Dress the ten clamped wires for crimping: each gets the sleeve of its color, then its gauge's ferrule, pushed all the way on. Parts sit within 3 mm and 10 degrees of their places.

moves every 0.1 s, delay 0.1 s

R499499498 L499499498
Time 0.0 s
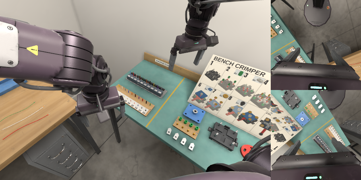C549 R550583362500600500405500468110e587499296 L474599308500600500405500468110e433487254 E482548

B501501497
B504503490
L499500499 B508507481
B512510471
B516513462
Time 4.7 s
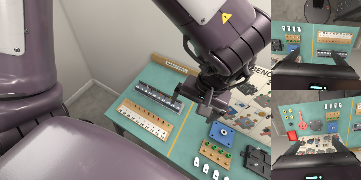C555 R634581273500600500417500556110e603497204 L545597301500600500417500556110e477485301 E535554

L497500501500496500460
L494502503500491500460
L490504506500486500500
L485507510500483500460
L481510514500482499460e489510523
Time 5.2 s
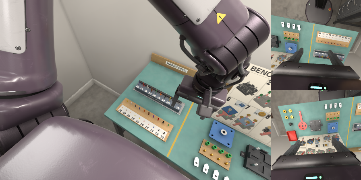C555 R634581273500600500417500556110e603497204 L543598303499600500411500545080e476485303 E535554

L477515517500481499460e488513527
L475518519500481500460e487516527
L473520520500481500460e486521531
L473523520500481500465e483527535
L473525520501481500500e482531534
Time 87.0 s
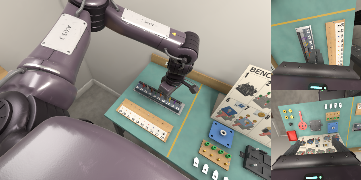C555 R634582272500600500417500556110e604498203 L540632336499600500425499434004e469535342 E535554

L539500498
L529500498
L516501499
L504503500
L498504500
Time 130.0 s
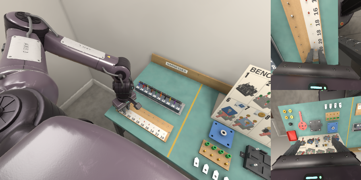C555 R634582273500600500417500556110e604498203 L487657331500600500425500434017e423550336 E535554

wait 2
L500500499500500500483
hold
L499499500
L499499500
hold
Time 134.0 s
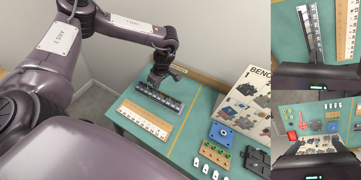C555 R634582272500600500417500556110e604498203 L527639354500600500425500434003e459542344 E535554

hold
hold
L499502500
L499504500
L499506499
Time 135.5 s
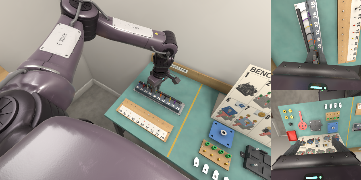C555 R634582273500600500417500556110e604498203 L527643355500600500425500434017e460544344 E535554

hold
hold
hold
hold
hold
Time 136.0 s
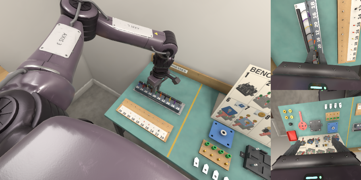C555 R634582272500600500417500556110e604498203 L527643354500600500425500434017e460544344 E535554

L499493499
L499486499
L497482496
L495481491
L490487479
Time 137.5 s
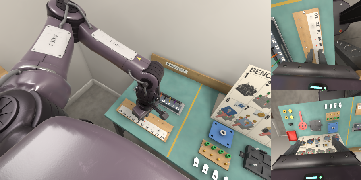C555 R634582273500600500417500556110e604498203 L510649316500600500425500434017e450545344 E535554

L499517499
L500507500
L499504499
L499503500
L499502500
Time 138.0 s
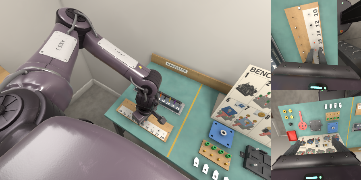C555 R634582273500600500417500556110e604498203 L510657316500600500425500434017e452551344 E535554

hold
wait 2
L499500499500500500483
hold
hold
L499499500
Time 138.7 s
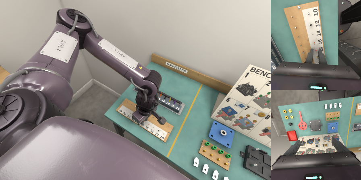C555 R634582273500600500417500556110e604498203 L510657316500600500425500434007e453551344 E535554

hold
hold
hold
hold
L499495499
L499487499
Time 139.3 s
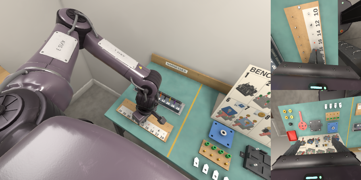C555 R634582273500600500417500556110e604498203 L510656316500600500425500434003e452551344 E535554

L500472501
L502459504
L509456514
L517461526
L525475536
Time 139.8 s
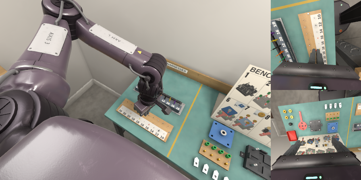C555 R634582273500600500417500556110e604498203 L514637322500600500425500434003e450541344 E535554

L529489542
L530497545e524495500
L529500544
L525499537
L519500529
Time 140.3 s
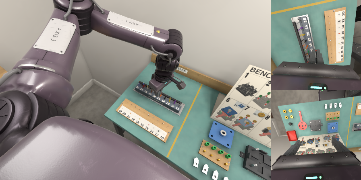C555 R634582272500600500417500556110e604498203 L530635345499600500425499434003e461539343 E535554

L511502517
L503504506
L499505501
L499505500
L499504500
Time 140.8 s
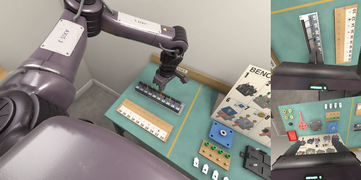C555 R634582272500600500417500556110e604498203 L533637350500600500425500434003e464540343 E535554

L499503499
hold
hold
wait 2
L498499500
hold
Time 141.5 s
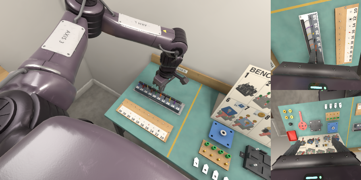C555 R634582272500600500417500556110e604498203 L533638350500600500425500434003e465541343 E535554

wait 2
L498501499
L498503500
L499504500
L499504499
hold
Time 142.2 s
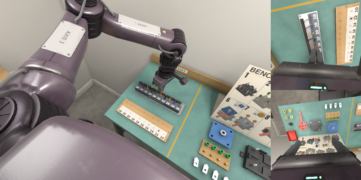C555 R634582272500600500417500556110e604498203 L533639350500600500425500434003e465541343 E535554

hold
hold
L499502500
L499505500
L499506499
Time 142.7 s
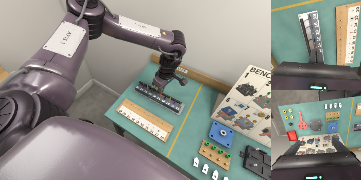C555 R634582272500600500417500556110e604498203 L533641350500600500425500434003e465542343 E535554

L499506499
L499505499
L498503499
L499502499
L498502499500500500514
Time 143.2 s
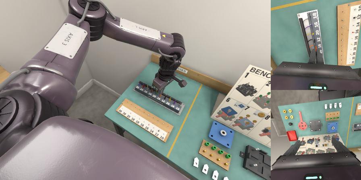C555 R634582272500600500417500556110e604498203 L533643351500600500425500434003e466543343 E535554

hold
hold
hold
hold
L499499499
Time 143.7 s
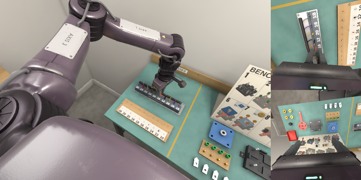C555 R634582272500600500417500556110e604498203 L533643350500600500425500434017e465543343 E535554

hold
hold
hold
L499492500
L499485499
L498481495
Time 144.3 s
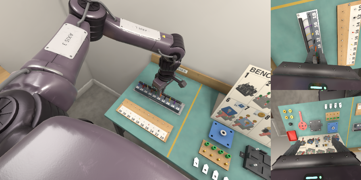C555 R634582272500600500417500556110e604498203 L533642350500600500425500434017e465543343 E535554

L497482488
L496488474
L493496460
L492499451e500499500
L492500447e507490498
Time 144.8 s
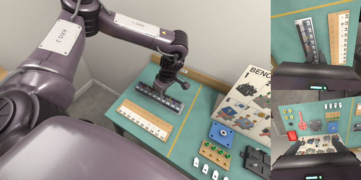C555 R634582272500600500417500556110e604498203 L532635340500600501425500434017e463540343 E535554

L492500446e512490497
L492502446e514499498
L493513451e516510500
L493525459e520517499
L495537474e518525499
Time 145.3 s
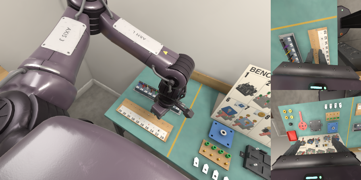C555 R634582273500600500417500556110e604498203 L528639309500600501425500434017e471541342 E535554

L497543489e510533500
L498533497
L498519499
L499509499
L499505499
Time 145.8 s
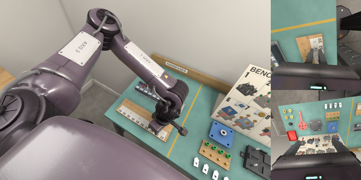C555 R634582273500600500417500556110e604498203 L527655304500600500425500434017e475551342 E535554

L499503500
L499502500
hold
hold
hold
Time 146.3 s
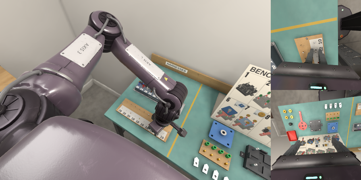C555 R634582273500600500417500556110e604498203 L527657304500600500425500434017e475552342 E535554

L499499500500500500483
hold
hold
hold
hold
hold
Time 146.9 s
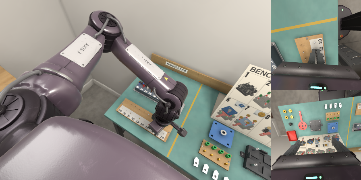C555 R634582273500600500417500556110e604498203 L527657304500600500425500434005e475552342 E535554

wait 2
L498494499
L498486500
L499471502
L500458506
L504456519
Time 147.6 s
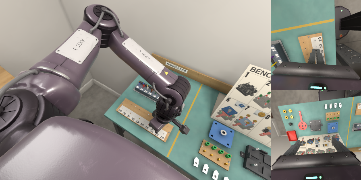C555 R634582273500600500417500556110e604498203 L528648305500600500425500434005e473548342 E535554

L508462533e486468500
L511476545e491472498
L514490552e495485499
L514498554e501495499
L514499553
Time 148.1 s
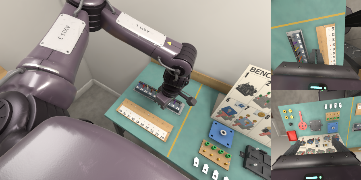C555 R634582273500600500417500556110e604498203 L534634327500600500425499434005e468535342 E535554

L512499546
L509500537
L504501521
L501502508
L499504502
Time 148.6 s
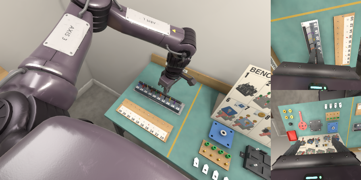C555 R634582272500600500417500556110e604498203 L539635346500600500425500434005e471535341 E535554

L499505500
L499505499
L498503499
L498501499
hold
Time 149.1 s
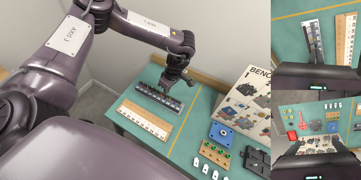C555 R634582272500600500417500556110e604498203 L539637347500600500425500434005e471536341 E535554

hold
L499502499
L499504500
L499504500
L499503500
L498502499
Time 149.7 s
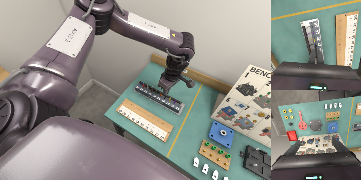C555 R634582272500600500417500556110e604498203 L539639347500600500425500434005e472537341 E535554

hold
hold
L499499500
L499500500
L499503500
L499506499
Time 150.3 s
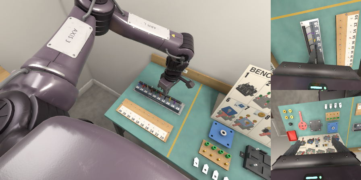C555 R634582272500600500417500556110e604498203 L539640347500600500425500434005e472538342 E535554

L498507499
L498506499
L498505499
L499503499
L499503499
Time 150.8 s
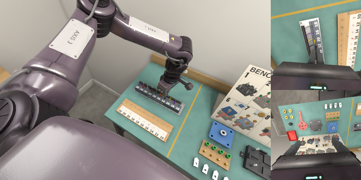C555 R634582272500600500417500556110e604498203 L539642347500600500425500434005e472539342 E535554

L499503499499500499513
hold
L498503499500500500500
hold
hold
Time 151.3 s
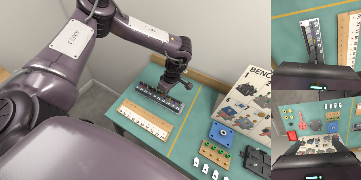C555 R634582273500600500417500556110e604498203 L539643347500600500425500434013e472539342 E535554

hold
L499498499
hold
hold
hold
